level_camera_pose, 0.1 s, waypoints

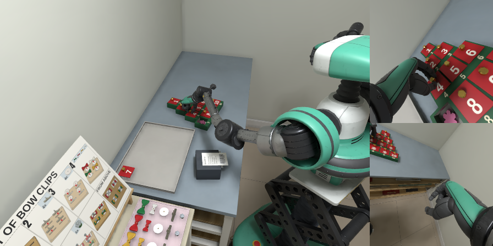R 666 583 1158, 0 100 0, -57 0 82, 10, tips 15 29 124, 15 65 126, 6 44 74, -10 40 66, -22 39 59. L 30 877 1153, 0 100 4, 72 3 -70, 9, tips 15 -35 123, 24 -59 126, 6 -59 125, -10 -42 60, -21 -40 55. Base. Camera 928, 0 64 77, 100 0 0
R667646539500600500443500582010t500500500i500500500m500500500r500500500l500500500 L507719538500600504572503430009t500500500i500500500m500500500r500500500l500500500 B500500500

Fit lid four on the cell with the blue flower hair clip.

R666646540499600499443500582010r500500499l500500499 L507720538500600502572501431006t500499499i499503499m500502500
